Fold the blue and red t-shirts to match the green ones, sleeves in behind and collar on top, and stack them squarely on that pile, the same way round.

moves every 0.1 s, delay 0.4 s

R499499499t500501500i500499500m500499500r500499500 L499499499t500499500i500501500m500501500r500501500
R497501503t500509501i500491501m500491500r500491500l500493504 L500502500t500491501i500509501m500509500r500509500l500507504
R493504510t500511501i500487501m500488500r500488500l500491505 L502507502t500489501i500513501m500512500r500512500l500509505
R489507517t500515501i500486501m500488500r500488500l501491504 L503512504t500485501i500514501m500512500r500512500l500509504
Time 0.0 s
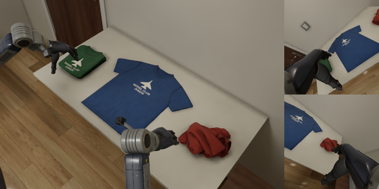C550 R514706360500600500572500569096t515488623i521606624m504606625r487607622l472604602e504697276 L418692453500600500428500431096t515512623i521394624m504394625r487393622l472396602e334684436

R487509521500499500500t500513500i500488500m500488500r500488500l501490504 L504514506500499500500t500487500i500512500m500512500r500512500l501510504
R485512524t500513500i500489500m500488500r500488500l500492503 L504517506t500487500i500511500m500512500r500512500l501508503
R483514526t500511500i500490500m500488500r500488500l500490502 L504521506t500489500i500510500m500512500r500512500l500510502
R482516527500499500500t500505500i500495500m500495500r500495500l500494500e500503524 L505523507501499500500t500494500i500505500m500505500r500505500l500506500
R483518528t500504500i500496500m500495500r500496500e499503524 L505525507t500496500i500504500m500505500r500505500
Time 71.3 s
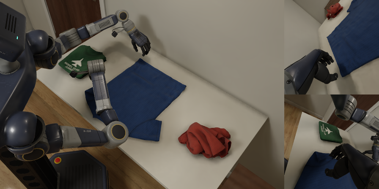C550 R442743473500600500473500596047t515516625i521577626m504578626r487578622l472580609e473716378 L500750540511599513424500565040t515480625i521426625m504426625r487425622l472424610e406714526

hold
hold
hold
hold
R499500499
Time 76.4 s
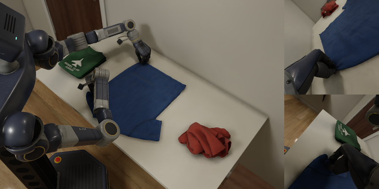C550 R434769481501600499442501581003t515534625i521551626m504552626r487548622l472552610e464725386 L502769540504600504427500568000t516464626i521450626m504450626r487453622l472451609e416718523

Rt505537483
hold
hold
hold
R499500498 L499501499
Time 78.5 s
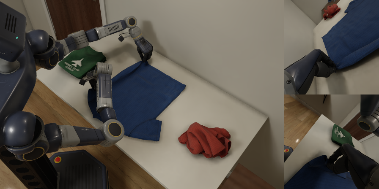C550 R439755476501600499441501580000t515536624i521551626m506551626r487547622l472549610e469720383 L505762537503600504427500568000t516460625i521447626m505454624r487453622l472451609e417715524

R511494488500498500500 L505495493
R511496488 L505496493
R511498487500499500500 L506497493
R511499487500499500500 L506499493
R511501488500499499500 L506500493
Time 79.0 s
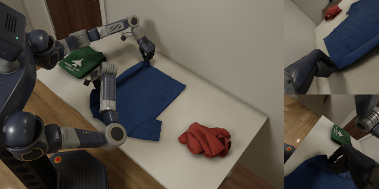C550 R445750470501600499439501579000t515536624i521551626m506551626r487547622l472549610e471719378 L509758534503600504427500568000t516460625i521447626m505454624r487453622l472451609e419714524

R511502488499498499500 L506500493
R511502488e503499490 L506500493
R512503488500499500500e503500489 L505500494
R511505488e501502490 L505501494
R510508488500499500500 L505503494
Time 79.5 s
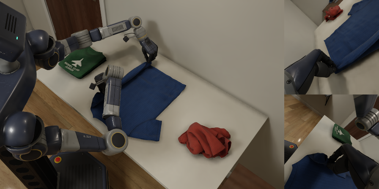C550 R452750464501600499437501578000t515536624i521551626m506551626r487547622l472549610e472720372 L512758531503600504427500568000t516460625i521447626m505454624r487453622l472451609e422713523

R509510489500499500500 L505505494
R508511491500499500500 L504505494
R507511492500499500500 L503505495
R505512493 L502506496
R503512495 L501506497
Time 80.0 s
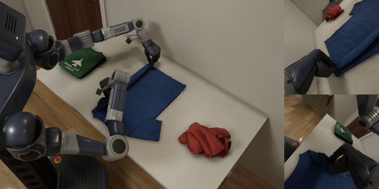C550 R459752458501600499435502576000t515536624i521551626m506551626r487547622l472549610e473721366 L516759528503600504427500568000t516460625i521447626m505454624r487453622l472451609e425713521

R503511496 L501505497
R502510496500499500500 L501505497
R501509497 L500505498
R501509498 L500504499e502498500
R500508498 L500503499
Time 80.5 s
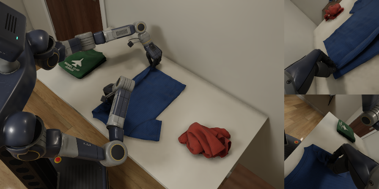C550 R462759454501600499434502575000t515536624i521551626m506551626r487547622l472549610e472724363 L518763526503600504427500568000t516460625i521447626m505454624r487453622l472451609e427715520

R500507498 L499502499
L499502498
R499501499
L499499499
hold
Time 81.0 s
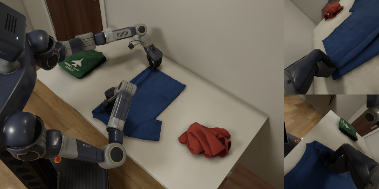C550 R463765453501600499434502575000t515536624i521551626m506551626r487547622l472549610e470726362 L519766525503600504427500568000t516460625i521447626m505454624r487453622l472451609e427715520

Rt504534483 Lt504464481i497523489m500507496l500499500
R500500498t503524490i499488495m499497497r500506500l499505500 L500499498t502475488i498513494m499499498r499494501l498494501
R501500497t501502498i500507500m498511500r499515501l498515501 L501500498t500500497i499495499m499489500r499484501l498484502
R501500497t500486501i500517500m499519500r499522500l500521500 L501500497t499517499i499482499m499477502r500477500l500478501
R501500498t500482501i499519500m500516500r500516500 L501500497t499522501i501483500m500480502r500482499
R501500497t500483501i500517499m500513500r501508499 L501500497t499521501i501484499m500483501r501490499
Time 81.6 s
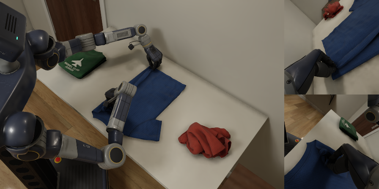C550 R464766453501600499434502575000t515536624i521551626m506551626r487547622l472549610e470727362 L519766525503600504427500568000t516460625i522447626m505454624r487453622l472451609e427715519

R501500497t500493500i500508499m500505500r501506499l501507499 L501500497t499508500i500494499r501495499l501494499
R501500497t500499500 L501500497
R501501497r500504500 L501500497t500499500r500498500
R501501497 L501500497i500500501
R501500497 L501500497
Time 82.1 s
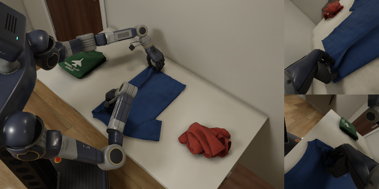C550 R465766452501600499434502575036t515521625i521571625m504572625r487569622l472571610e470727361 L520767524503600504427500568036t515479624i521428625m504430625r487429622l472428610e428715519

R501500497 L501500497
R501500498
R501500498 L501500497
R501500497 L501500497
hold
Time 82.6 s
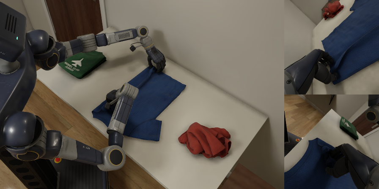C550 R466767451501600499434502575037t515521625i521573625m504573625r487573622l472575609e470728360 L521768523503600504427500568037t515479624i521427626m504427625r487427622l472425609e429716518

hold
hold
R502500497 L501499497
R505500494e502497496 L504499494
R507499492 L506498493
